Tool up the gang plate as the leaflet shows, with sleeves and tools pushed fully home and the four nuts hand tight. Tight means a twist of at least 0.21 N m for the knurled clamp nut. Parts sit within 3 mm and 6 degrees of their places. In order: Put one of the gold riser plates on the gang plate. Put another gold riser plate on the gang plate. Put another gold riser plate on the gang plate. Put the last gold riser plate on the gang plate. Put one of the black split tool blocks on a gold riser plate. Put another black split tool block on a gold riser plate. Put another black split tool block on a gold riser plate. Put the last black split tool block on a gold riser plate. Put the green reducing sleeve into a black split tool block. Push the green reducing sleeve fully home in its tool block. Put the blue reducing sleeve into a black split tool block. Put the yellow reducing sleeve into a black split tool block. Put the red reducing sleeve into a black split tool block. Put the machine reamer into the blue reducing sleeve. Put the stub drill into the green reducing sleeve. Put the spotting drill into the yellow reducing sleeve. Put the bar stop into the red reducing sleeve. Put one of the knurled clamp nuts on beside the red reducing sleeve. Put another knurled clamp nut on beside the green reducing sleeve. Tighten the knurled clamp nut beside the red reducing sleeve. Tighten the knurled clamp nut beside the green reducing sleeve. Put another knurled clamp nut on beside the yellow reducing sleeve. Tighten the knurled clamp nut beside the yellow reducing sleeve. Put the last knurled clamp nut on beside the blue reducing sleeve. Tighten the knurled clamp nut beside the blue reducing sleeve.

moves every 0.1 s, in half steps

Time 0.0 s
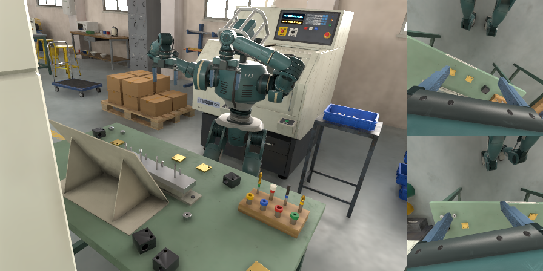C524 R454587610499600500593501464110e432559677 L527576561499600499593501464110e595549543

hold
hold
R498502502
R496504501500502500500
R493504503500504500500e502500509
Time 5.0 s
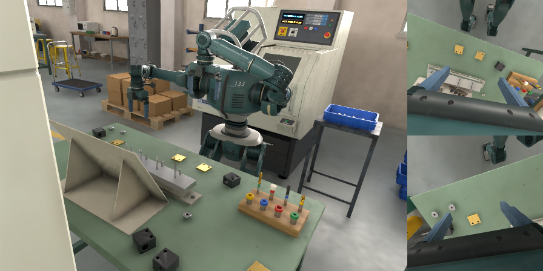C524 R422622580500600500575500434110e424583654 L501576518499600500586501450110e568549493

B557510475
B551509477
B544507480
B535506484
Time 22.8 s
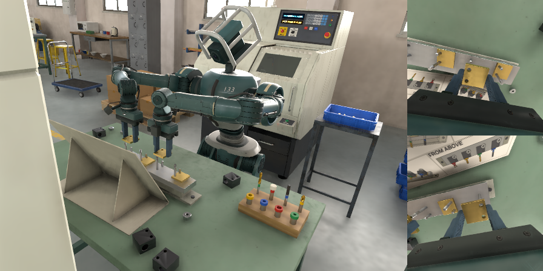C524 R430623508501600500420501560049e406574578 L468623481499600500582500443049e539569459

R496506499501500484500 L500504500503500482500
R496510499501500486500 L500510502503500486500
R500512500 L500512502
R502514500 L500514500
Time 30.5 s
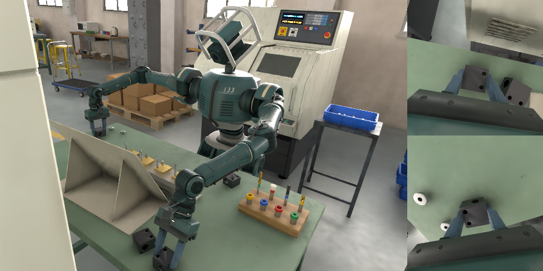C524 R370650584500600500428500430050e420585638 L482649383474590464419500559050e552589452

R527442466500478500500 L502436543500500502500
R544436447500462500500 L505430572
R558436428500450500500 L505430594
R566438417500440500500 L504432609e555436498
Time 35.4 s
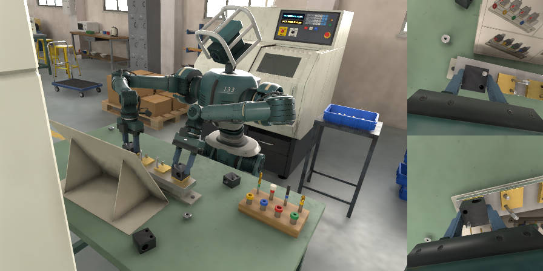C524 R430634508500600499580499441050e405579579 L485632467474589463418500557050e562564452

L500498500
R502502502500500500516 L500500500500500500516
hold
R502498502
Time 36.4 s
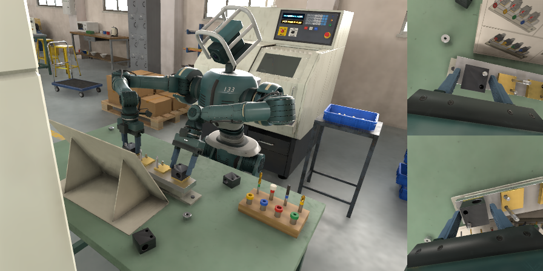C524 R430634509500600499580499441066e405580579 L485633467474589463418500557066e562564452

L500450500
L507446495501502504500
L511456486504506511500e549484499
L508464457511514530500
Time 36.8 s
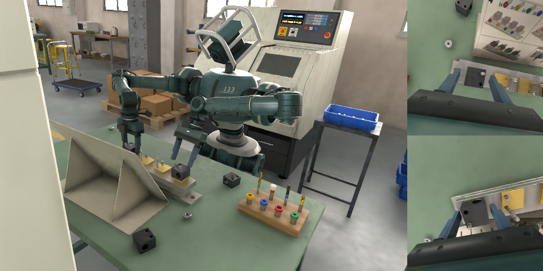C524 R430634509500600499580499441066e405580579 L486622466470589465420496559066e569560452

L501470427517524552500
L494476401517530560500
L486478388514528557500
L478486378506522544500
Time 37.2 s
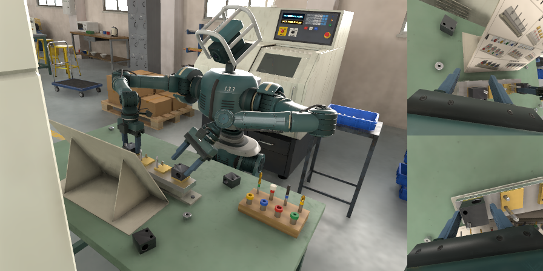C524 R430634509500600499580500441066e405579579 L486617449436575482438464570066e597574452

L474498377500516531500
L468514380495512513500e464530487
L463528381490508498500e430522481
L455546394486504479500e404508482
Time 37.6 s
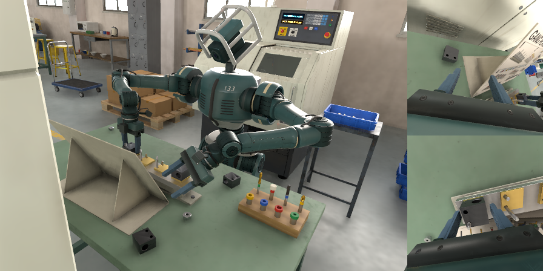C524 R430634509500600499580500441066e405579579 L479618419423563490454456577066e592581450

L449564405485500463500e372500486
L445576427481496450500e352488499
L447584447477492441500e338490516
L457570468479492447500
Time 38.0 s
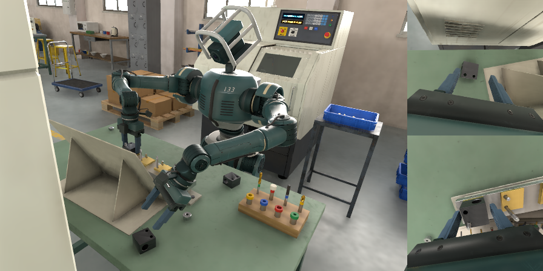C524 R430634509500600499580500441066e405580579 L469632403444581482444479580066e561580449

L470550486485494463500
L484528497492496480500
hold
hold
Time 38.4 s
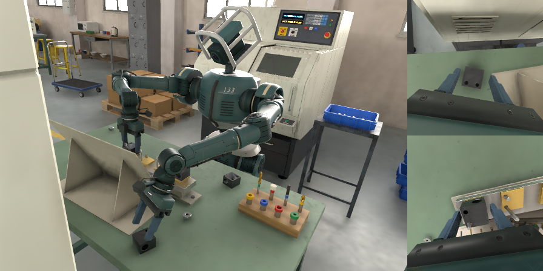C524 R430634509500600499580499441066e405580579 L464642400465590473439500579066e547582453

hold
L500516500
L502534500
L502540500
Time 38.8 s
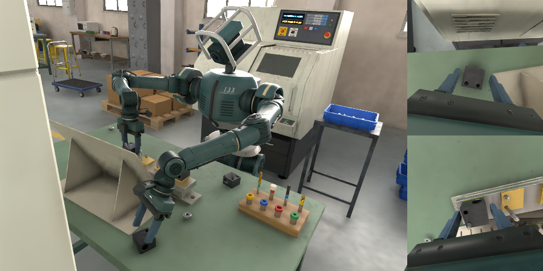C524 R430634509500600499580499441066e405580579 L464645400465590473439500579066e547584453

L502534500500502500500
L500520500
L500508500
hold
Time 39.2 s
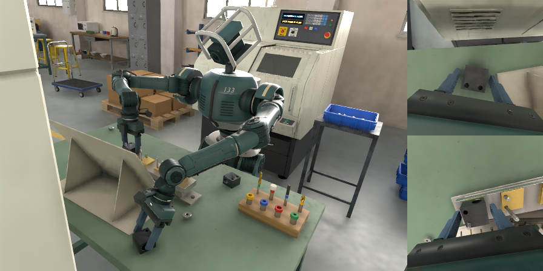C524 R430634509500600499580499441066e405580579 L464650400465590473439500580066e546586454

L500500500500500500472
L500500500
hold
hold
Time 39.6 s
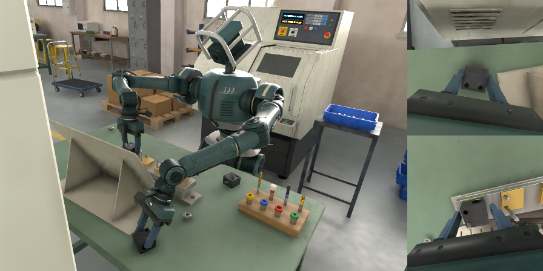C524 R430634509500600499580499441066e405580579 L464650400465590473439500580050e546586454

hold
hold
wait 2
L523478508
L552454518503500496500
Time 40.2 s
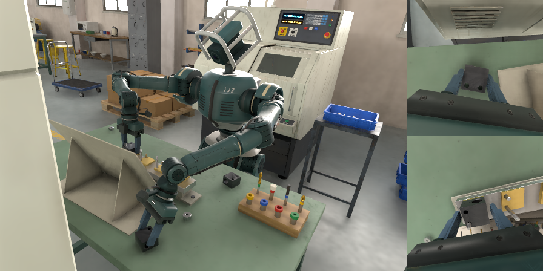C524 R430635509500600499580499441066e405580579 L468648401465590473439500580050e549585453

L583432526503498496500
L603426536505500495500
L617428538505500493500
L619432539507500493500
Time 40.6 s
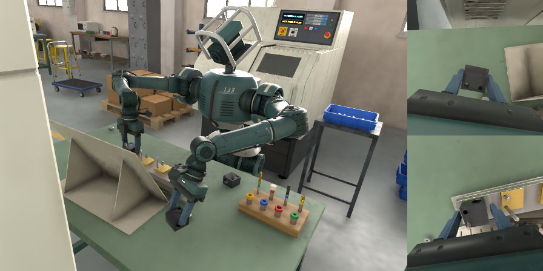C524 R430634509500600499580499441066e405580579 L487635408469592475439501579050e573573449

L621438541507500493500
L621440541505500493500
L619444541505500493500e609482528
L621446541505500493500e607488536
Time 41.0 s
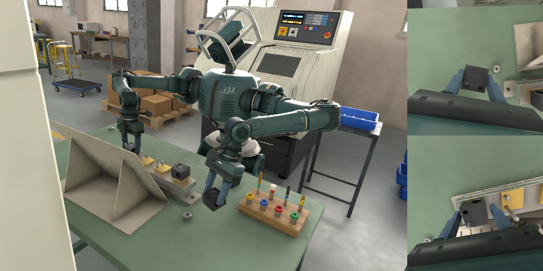C524 R430634509500600499580499441066e405580579 L513624417474594480439500579050e598568453

L624448542505500493500
L624452544507500493500
L624458544507500493500
L621466541505500493500
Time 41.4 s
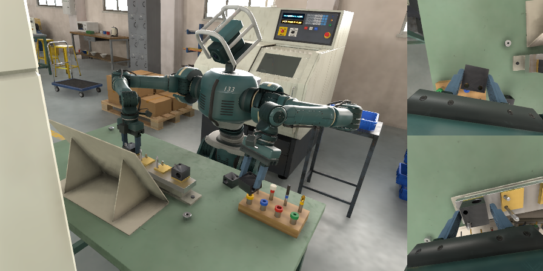C524 R430635509500600499580499441066e405579579 L544614427479597484439500579050e621571464

L602480533503500494500
L573496524503500496500
L538500513
L511496504
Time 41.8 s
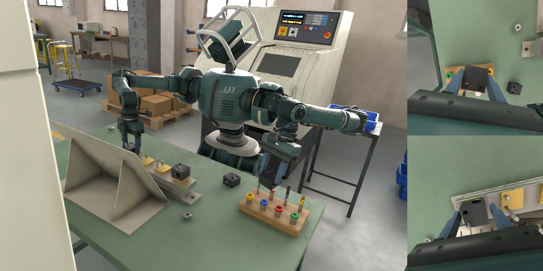C524 R430634509500600499580499441066e405579579 L557613432482597486439500579050e632578473

hold
R500500500 L500496500
R500496500
R500472500
R500446500
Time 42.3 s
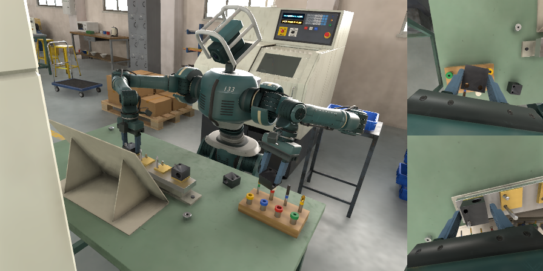C524 R430632508500600499580499441066e405578579 L557613432482597486439500579050e632578473

R506438499
R519442497502502500500
R555462490502504500500
R593484483500506500500
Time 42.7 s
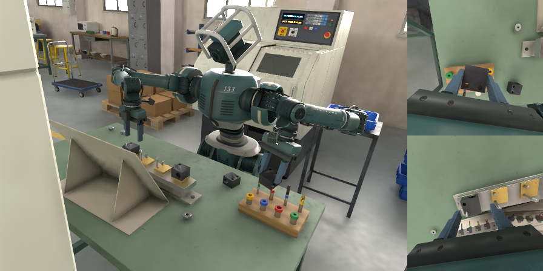C524 R433621508500600499580500440066e407574575 L557613432482597486439500579050e632578473

R618500477500506500500e524484425
R629508475500506500500e532484414
R633516476500508500500e542490406
R630520478500508498500e553496404
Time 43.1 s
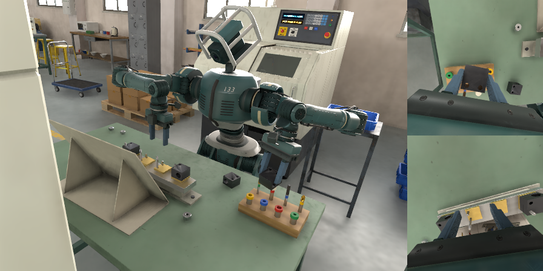C524 R460621502499600500577500436066e414571556 L557613432482597486439500579050e632578473

R631524476500508498500e563502402
R631526476498508498500e573502406
R629528475498508498500e582502412
R629530475498508498500
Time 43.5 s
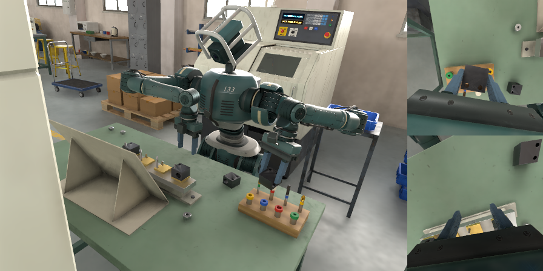C524 R492627496500600500572500431066e430571535 L557613432482597486439500579050e632578473

R629532475498508498500
R627536475498506498500
R625540475500506500500
R619544475500508500500
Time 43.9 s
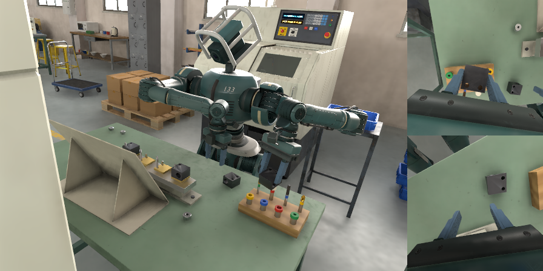C524 R517634491500600500569500427066e453574520 L557613432482597486439500579050e632578473

R595544479498506498500
R564540485
R530524493498502498500
R507508497
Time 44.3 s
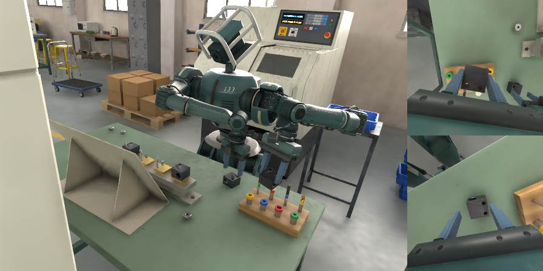C524 R536643487500600501566500425066e468579515 L557613432482597486439500579050e632578473

hold
hold
hold
R500500500
R501508496
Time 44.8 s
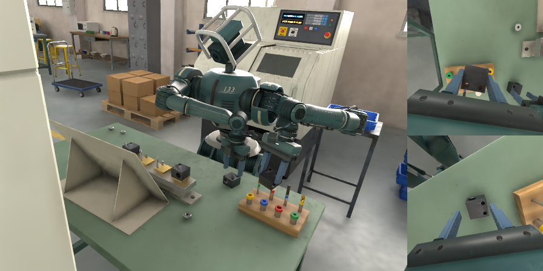C524 R535643487501600500566500425066e467579515 L557613432482597486439500579050e632578473

R498526489
R498536489498502500500
R499538494
R500528498
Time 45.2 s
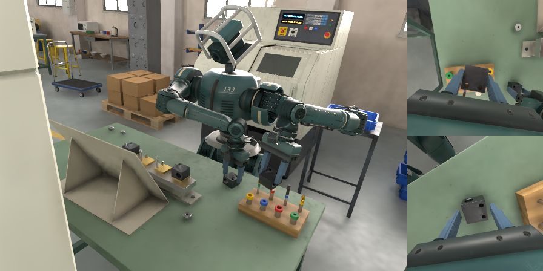C524 R535650485501600499565499424066e468583515 L557613432482597486439500579050e632578473

R500514500
hold
hold
R500500502500500500472
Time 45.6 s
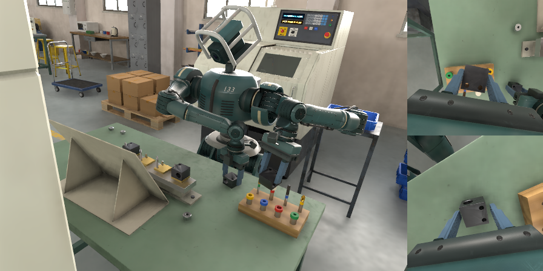C524 R535652484501600499565499424066e468584515 L557613432482597486439500579050e632578473

hold
R500500500
hold
hold
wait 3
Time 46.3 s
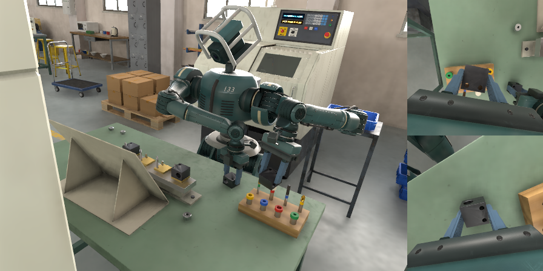C524 R535652485501600500565499424050e468584515 L557613432482597486439500579050e632578473

R496480501500504500500
R486460501500514500500
R457446504500542500500
R428438507500574500500
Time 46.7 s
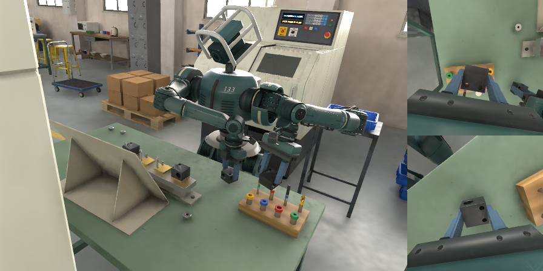C524 R531645485500600499552499415050e464580516 L558613431482597486439500579050e632578473

R409440509500592498500
R400446512502600498500
R398452511502604500500
R396454511502604502500
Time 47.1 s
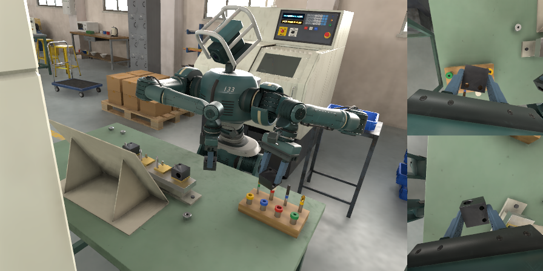C524 R510634488501600500481500402050e445572524 L557613431482597486439500579050e632578473

R396456511500604500500e426460557
R394458511500604500500
R394460511502602500500
R394462511502602500500
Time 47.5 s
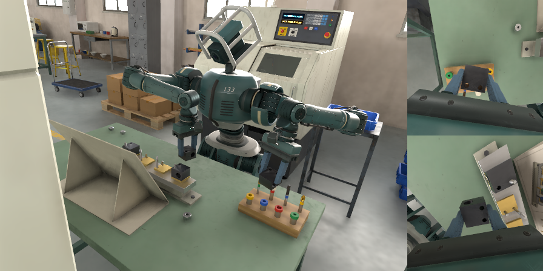C524 R486625490501600500417501445050e429565538 L557613432482597486439500579050e632579473

R392466512500604502500
R392470512500604502500
R392474512500602500500
R394478511502598500500e465486565
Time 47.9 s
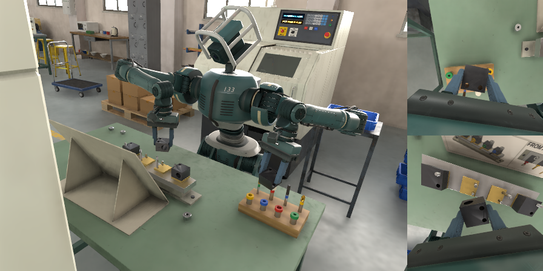C524 R463619493501600499402501521050e418561553 L557613432482597486439500579050e632578473

R411492510502578500500e477492549
R436504506500550502500e484500532
R467506504500524502500e491504517
R489500502500508502500e499498504
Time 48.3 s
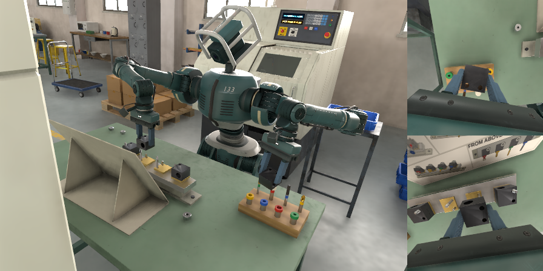C524 R448619495501600500419501559050e414561561 L557613432482597486439500579050e632578473

R500496500
hold
hold
hold
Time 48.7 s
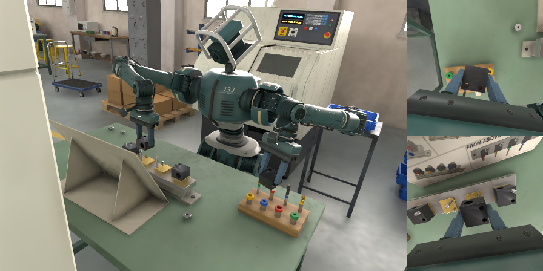C524 R448619495501600500420501560050e414561561 L557613432482597486439500579050e632578473

R502500500501498492500
R502504498503498486500
R500510500
R500512500
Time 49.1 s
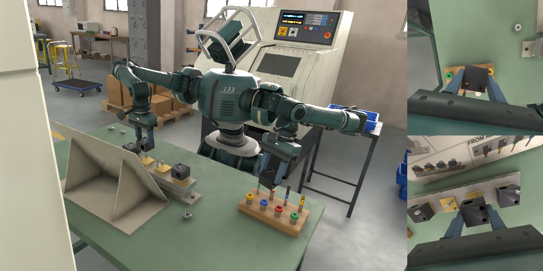C524 R448621495507600501419505559050e413563561 L557613431482597486439500579050e632578473

R500512500
R500512500
R498514500
R498514500
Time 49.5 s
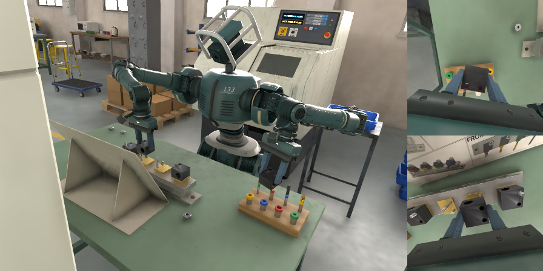C524 R448625495507600501420505559050e413565561 L557613432482597486439500579050e632578473

R500512500499500506500
R502508500498500512500
R502502500496500509500
R502498500
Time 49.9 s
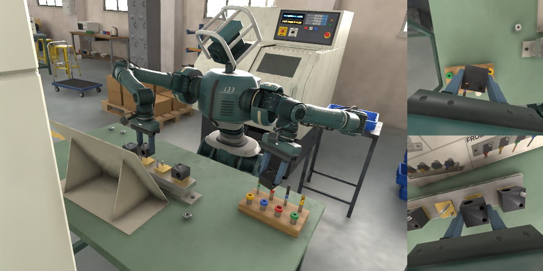C524 R448627494501600500419501559050e413564560 L557613431482597486439500579050e632578473

hold
hold
R502512500
R502526500
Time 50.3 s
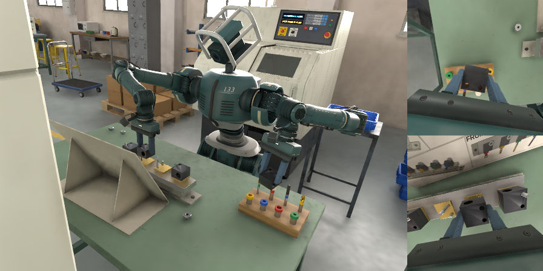C524 R448629495501600500420501559050e413565560 L557613432482597486439500579050e632578473

R502530502
R502522502
R500512500
R500504500
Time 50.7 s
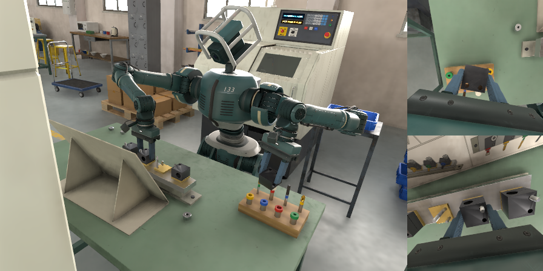C524 R448634494501600500420501559050e413568559 L557613432482597486439500579050e632578473

hold
R502500500500500500516
hold
hold
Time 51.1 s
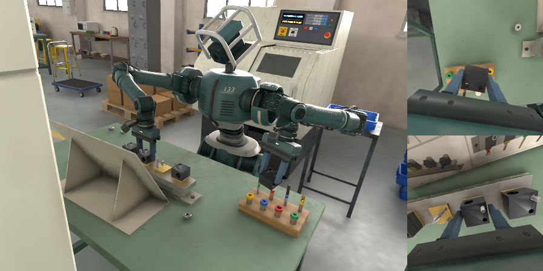C524 R448634494501600500420501559063e413568559 L557613432482597486439500579050e632578473

hold
hold
hold
R500478502 L473482515501486496500
R495454503 L443470532503470494500e460456466
